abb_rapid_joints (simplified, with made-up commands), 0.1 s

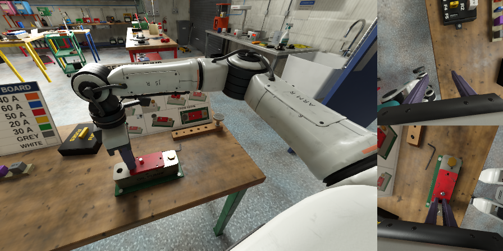R joints 97 12 -92 86 -82 90 166, 458 -3 87, 0 0 -100, -100 5 0, 14. L joints 112 65 -101 117 -78 94 -49, 390 293 121, 0 0 -100, 98 -18 0, 74. Torso joints 330. Base. Camera 145 -40 458, 67 -36 -65, -47 -88 0
T_ROB_R: MoveAbsJ [97.5,11.9,-92.2,85.6,-82.4,89.9,166.4], v10, fine, tool0;
T_ROB_R: g_MoveTo 13.7;
T_ROB_L: MoveAbsJ [111.8,65.3,-100.9,117.3,-78.0,93.9,-48.9], v10, fine, tool0;
T_ROB_L: g_MoveTo 73.6;
Set_torso [330.1];
Set_base [0.0,0.0,0.0];

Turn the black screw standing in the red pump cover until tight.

T_ROB_R: MoveAbsJ [97.5,11.9,-92.2,85.6,-82.4,89.9,166.2], v10, fine, tool0;
T_ROB_R: g_MoveTo 22.6;
Set_base [-0.1,0.0,0.0];
